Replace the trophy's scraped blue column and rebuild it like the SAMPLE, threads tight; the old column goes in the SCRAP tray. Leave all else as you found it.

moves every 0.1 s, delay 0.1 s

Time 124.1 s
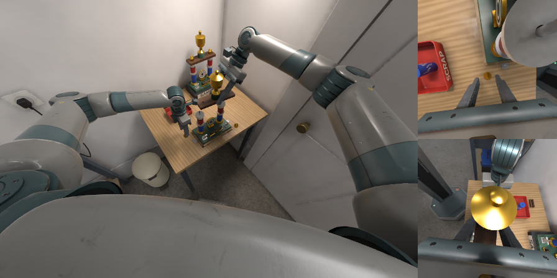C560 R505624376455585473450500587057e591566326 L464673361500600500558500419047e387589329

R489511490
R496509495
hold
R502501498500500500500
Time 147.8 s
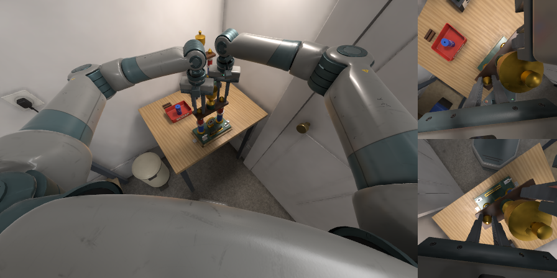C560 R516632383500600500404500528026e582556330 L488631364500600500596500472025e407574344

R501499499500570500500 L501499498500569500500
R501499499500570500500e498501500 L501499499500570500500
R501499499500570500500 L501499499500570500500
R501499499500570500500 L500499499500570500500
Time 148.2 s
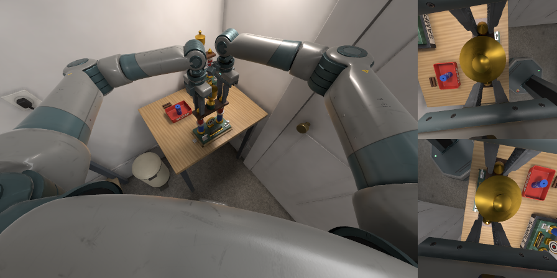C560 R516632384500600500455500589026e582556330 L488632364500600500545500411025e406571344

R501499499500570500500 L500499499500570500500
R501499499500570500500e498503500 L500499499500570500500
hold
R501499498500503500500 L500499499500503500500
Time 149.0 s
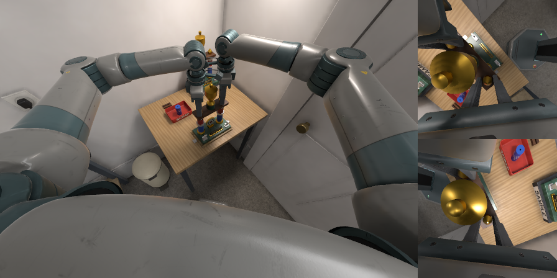C560 R516632383500600500487500599034e582557330 L488632364500600500513500401033e406570344

R500498498500432500500 L501498498500432500500
R500499498500432500500e499499499 L501499498500432500500
R501499498500431500500 L501500499500431500500
R501499499500431500500 L501499499500431500500
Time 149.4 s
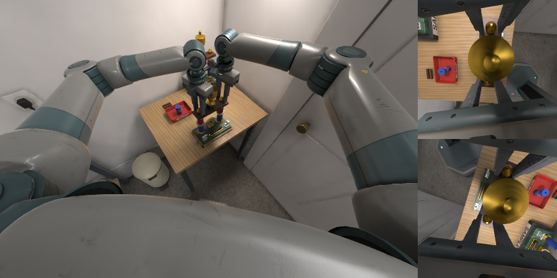C560 R516632383500600499420501560034e582556330 L488632364500600500580500440033e406573344

R501499499500443501500 L501500499500443500500
R501499499500465501500 L501499499500465500500
R501499499
hold
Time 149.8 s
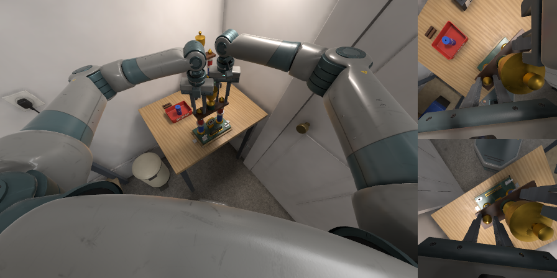C560 R516632384500600499400500504034e582557330 L488632364500600500600500496033e407576343

hold
R500499498
R500499498500504500466 L500499498500504501466
R501499498500522500500e498499501 L500499498500522501500e502493503
R501499499500544500500 L501499498500544500500
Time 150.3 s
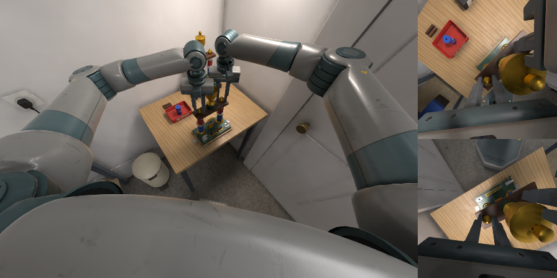C560 R516632383500600499400500506026e582557330 L488632364500600500600500495026e407576343

R501499499501560500500 L501499498500560500500
R501499499501567500500e499502500 L501499499500567500500
R501499499500568500500 L501499499500568500500
R501499499500568500500 L501499499500568500500
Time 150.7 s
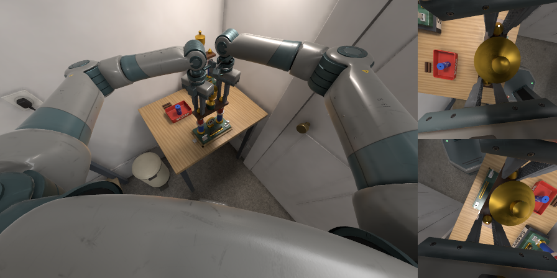C560 R516632383500600500425500566026e582556330 L488632364500600500575500434026e406573344

R501499499500568500500e498501500 L501499499500568500500
R501499498500568500500 L500498499500568500500
R501499498500569500500 L500499499500568500500
R501499498500561500500 L500499499500561500500
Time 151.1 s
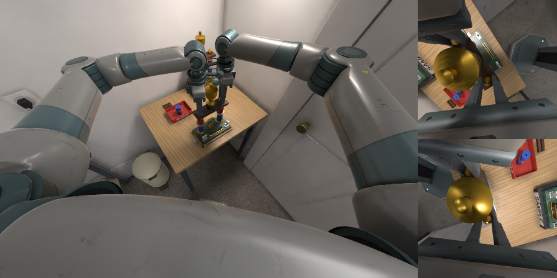C560 R516632384500600500506500600026e582557330 L488632364500600500495500400026e406570345

R501499498500523500500e496501501 L500498499500523500500e500496501
R501499498500480500510 L500498499500480500510
R501499498500447500508 L500498499500447500508
R500499499500434500500e496499501 L501498499500434500500
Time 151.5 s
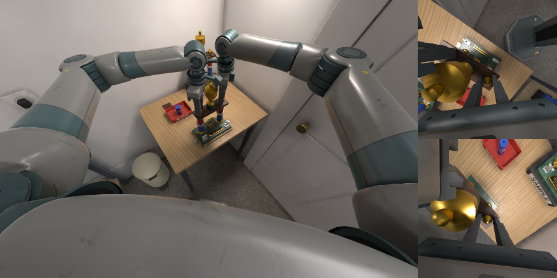C560 R516632383500600500515500599036e582557330 L488632364500600500485500401036e406569345

R500499499500430500500 L501499499500430500500
R500499499500430500500 L501499499500430500500e504507500
R501499498500430500500 L500500498500430500500
R501499498500430500500 L501499498500430500500
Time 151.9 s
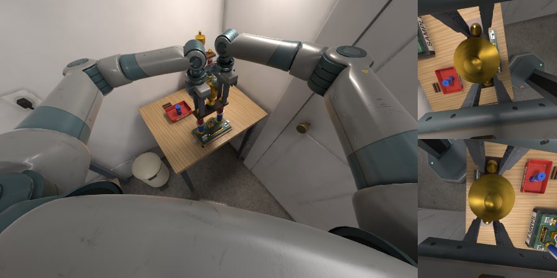C560 R516632383500600500439500579034e582556330 L488632364500600500561500421034e406572344

R501499498500430500500e498500500 L501499498500430500500
R501499499500430500500 L501499499500430500500
R501499499500454501466 L501500499500454500466
R500499499500498501500 L501499499500498500500
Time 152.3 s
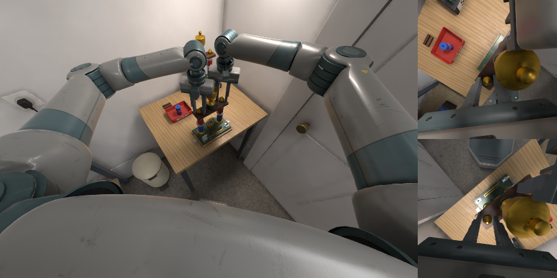C560 R516632383501600500400501504026e582556330 L488632364500600500600500497026e407576343

R501499499500539500500e498501500 L501499499500539500500
R501499499500562500500 L501499499500562500500
R501499499501568500500 L501499499500569500500
R501499499501570500500e499502500 L501499499500570500500
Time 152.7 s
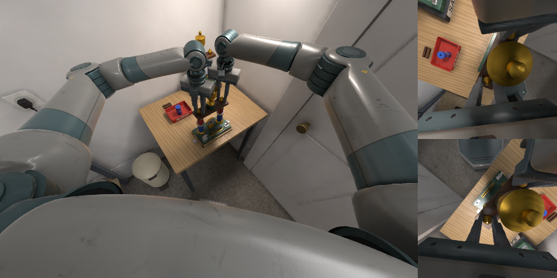C560 R516632384500600499412500547026e582556330 L488632364500600500589500453025e407574344

R501499499500570500500 L501499499500570500500
R501499499500570500500e497499501 L501499499500570500500
R501499499500570500500 L500499499500570500500e501489503
R501499498500570500500 L500499499500570500500
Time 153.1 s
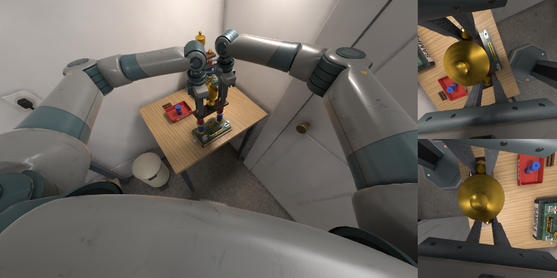C560 R516632384500600500484500599026e582556330 L488632364500600500516500401025e406570345

R501499498500563500500 L500499499500563500500
R501499498500525500500 L500499499500525500500
R501499498500481500510 L500499499500480500510
R501499498500447500508e498499500 L500499499500447500508
